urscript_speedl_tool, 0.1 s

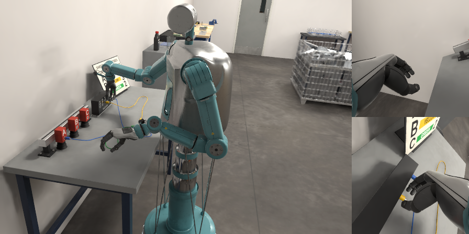R -408 707 1781, -10 90 -43, 28 44 85, 30, tips 15 25 124, 22 69 125, 4 69 125. L -250 641 1036, -57 82 -5, 72 53 46, 30, tips 15 -24 124, 21 -69 126, 4 -69 125. Base. Camera 1615, 3 42 91, 100 -6 0

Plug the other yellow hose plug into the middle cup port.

speedl(in_tool([-0.131, -0.031, -0.053, -0.29, 0.09, -0.88]), a=5) # right
rq_move(172) # right
set_thumb([-0.002, 0.009, 0.001]) # right
set_index([0.000, 0.000, 0.000]) # right
set_middle([0.000, 0.000, 0.000]) # right
speedl(in_tool([0.000, 0.000, 0.000, 0.00, 0.00, 0.00]), a=5) # left
rq_move(174) # left
set_thumb([0.000, 0.000, 0.000]) # left
set_index([0.000, 0.000, 0.000]) # left
set_middle([0.000, 0.000, 0.000]) # left
set_base([0.000, 0.000, 0.00])
